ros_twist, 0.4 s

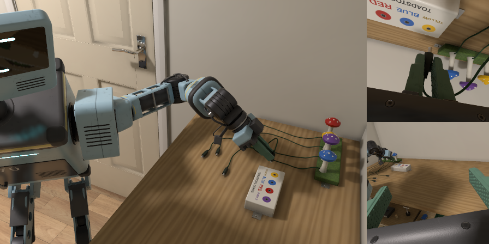R 405 -111 316, 23 97 -7, 97 -22 11, 110. L 272 726 103, 41 63 -66, -85 53 -1, 11. Base. Camera 921 326 685, -82 18 -55, 21 98 1

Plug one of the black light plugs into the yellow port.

right_twist: {linear: {x: 0.000, y: 0.000, z: 0.000}, angular: {x: 0.00, y: 0.00, z: 0.00}}
right_gripper: {position: 0.110}
left_twist: {linear: {x: 0.025, y: 0.031, z: -0.030}, angular: {x: 0.04, y: 0.02, z: -0.04}}
left_gripper: {position: 0.000}
cmd_vel: {linear: {x: 0.000, y: 0.000}, angular: {z: 0.000}}
